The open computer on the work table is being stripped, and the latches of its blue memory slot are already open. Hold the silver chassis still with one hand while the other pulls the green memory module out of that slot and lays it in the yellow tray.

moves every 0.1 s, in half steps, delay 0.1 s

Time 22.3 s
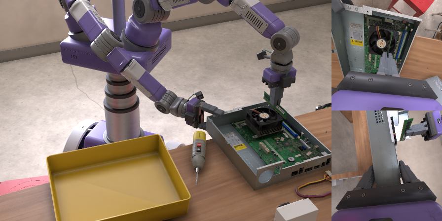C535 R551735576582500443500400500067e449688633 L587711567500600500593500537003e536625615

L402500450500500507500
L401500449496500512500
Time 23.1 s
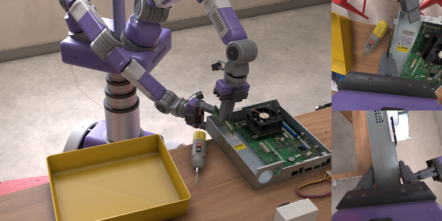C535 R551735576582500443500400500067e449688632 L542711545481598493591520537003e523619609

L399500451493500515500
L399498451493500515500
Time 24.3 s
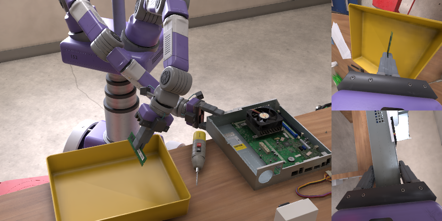C535 R551735576582500443500400500067e449688632 L476714513450584481578554532003e506635593

L445536473497500508500
L465526483
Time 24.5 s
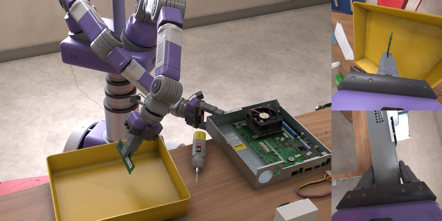C535 R551735576582500443500400500067e449688632 L469718510447583480576556531003e503640591

L480518490499500502500
hold
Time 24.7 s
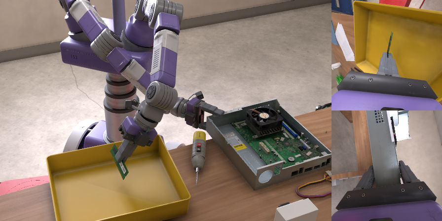C535 R551735576582500443500400500067e449688632 L467720509447582479576557531003e502642590

hold
hold
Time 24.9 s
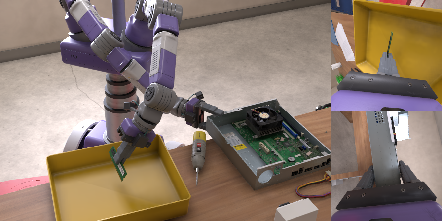C535 R551735576582500443500400500067e449688632 L467720509447582479576557531003e502642589

hold
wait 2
L500514500
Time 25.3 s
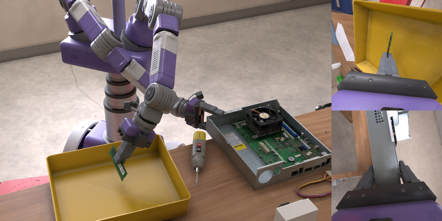C535 R551735576582500443500400500067e449688632 L467720509447582479576557531003e502642589

L498528499
L498544499
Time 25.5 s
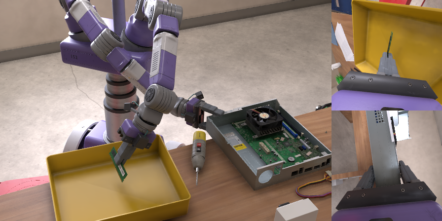C535 R551735576582500443500400500067e449688632 L467724509447582479576557531003e502644589

L500550500497500500500
L500550500
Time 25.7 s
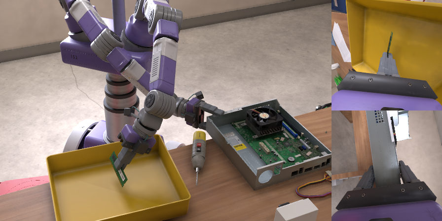C535 R551735576582500443500400500067e449688632 L467729509447582479576557530003e502647588

L500544500
L500536500
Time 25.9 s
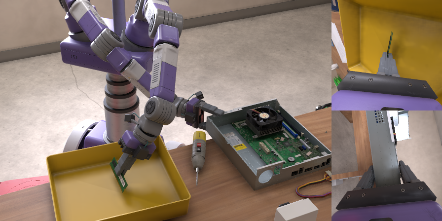C535 R551735576582500443500400500067e449688632 L467734509447582478576558530003e502651587

L499528502
L500516500
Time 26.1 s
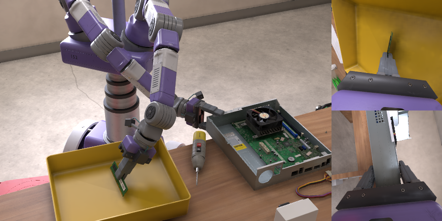C535 R551735576582500443500400500067e449688632 L466737509447582478576558530003e502653587

L500510500500500500515
L500506500
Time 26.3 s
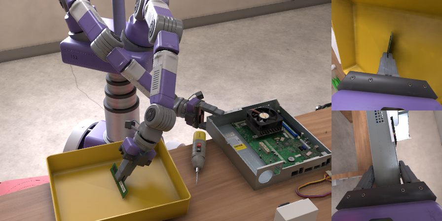C535 R551735576582500443500400500067e449688632 L466738509447582478576558530003e502654587

hold
hold
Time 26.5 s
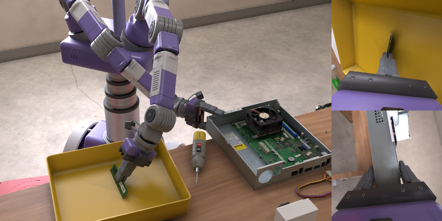C535 R551735576582500443500400500067e449688632 L466739509447582478576558530003e502654587

hold
L501500498
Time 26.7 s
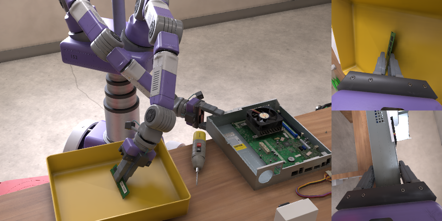C535 R551735576582500443500400500067e449688632 L466739509447582478576558530018e502654587

hold
hold
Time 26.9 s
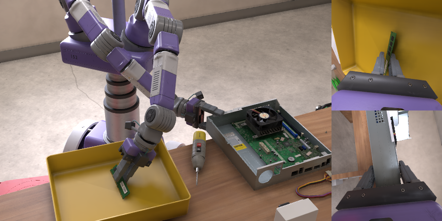C535 R551735576582500443500400500067e449688632 L467739509447582478576558530018e502654587

hold
L506500502
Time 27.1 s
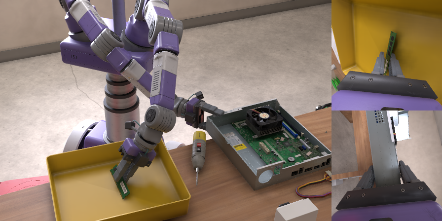C535 R551735576582500443500400500067e449688632 L467739509447582478576558530018e502654587

L512500504
L515498507
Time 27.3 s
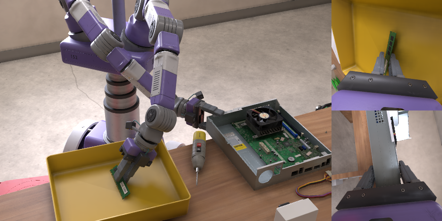C535 R551735576582500443500400500067e449688632 L468739509447582478576558530018e503654587

R500502500500500500527 L515496507
L509488504
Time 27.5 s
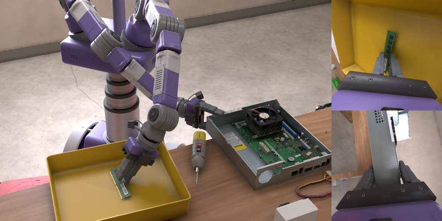C535 R551735576582500443500400500067e449688632 L469738510447582478576558530018e504652587

L504476501
R500498500 L500452500
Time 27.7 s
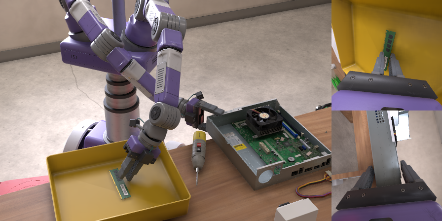C535 R551736576582500443500400500089e449689633 L470736510447582478576558530018e505650588

R499498502 L499432504500500500540
R491498506 L500414513500500500540
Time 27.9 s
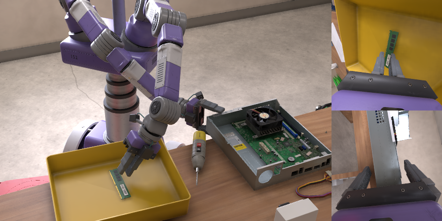C535 R551736577582500443500400500094e449688632 L470728510447582478576558530018e505645589

R479500514 L503408525501500498540
R459498527 L506412545501500498540
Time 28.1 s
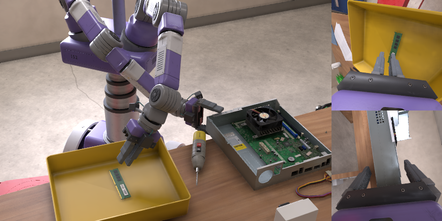C535 R549736578582500443500400500094e447687631 L470718513447582478576557530024e505636593

R441496538 L507424563500502500540
R431496538 L506438568502502501540
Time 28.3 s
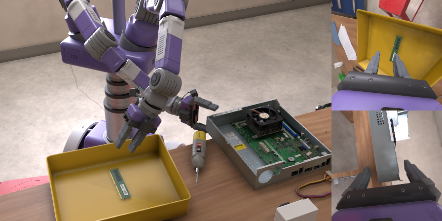C535 R542735582582500443500400500094e441684627 L471709520447582478576557530053e508625598

R430494535 L507452560502500501540
R435492529 L504468544500500500537
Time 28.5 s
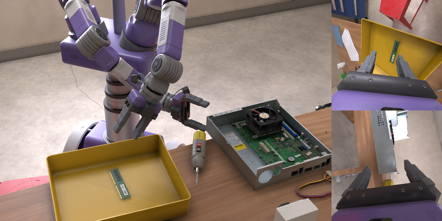C535 R535735586582500443500400500094e434681624 L472704526447582478576558530058e510618604

R443490522 L502482527
R459492514 L500492513
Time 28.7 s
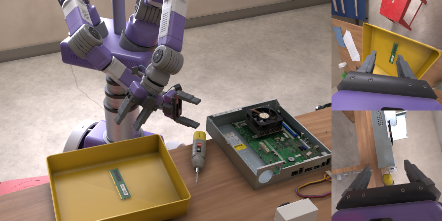C535 R528734589582500443500400500094e429679622 L472701530447582478576557530058e510615607

R477496507
R490498503
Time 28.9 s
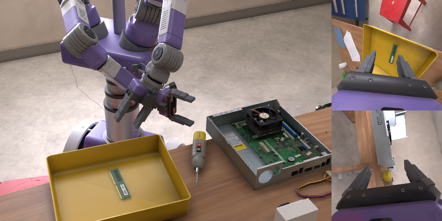C535 R525733590582500443500400500094e426678621 L472701530447582478576557530074e511615607

hold
hold
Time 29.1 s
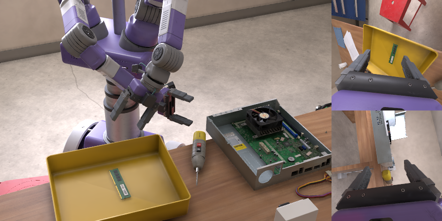C535 R525733590582500443500400500094e426678621 L472701530447582478576557530094e510615607

hold
hold
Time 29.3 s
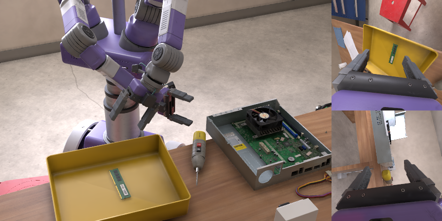C535 R525733590582500443500400500094e426678621 L472701530447582478576557530094e510615607

hold
hold
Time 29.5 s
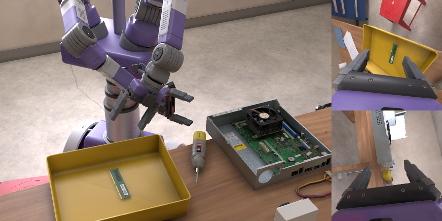C535 R525733590582500443500400500094e426678621 L472701530447582478576557530094e510615607

hold
hold
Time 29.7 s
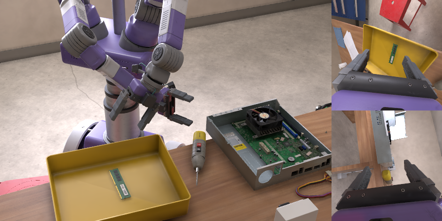C535 R525733590582500443500400500094e426678621 L472701530447582478576557530094e510615607

hold
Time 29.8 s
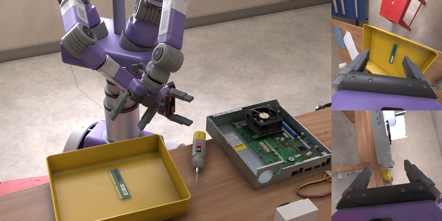C535 R525733590582500443500400500094e426678621 L472701530447582478576557530094e510615607

hold
hold
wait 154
done
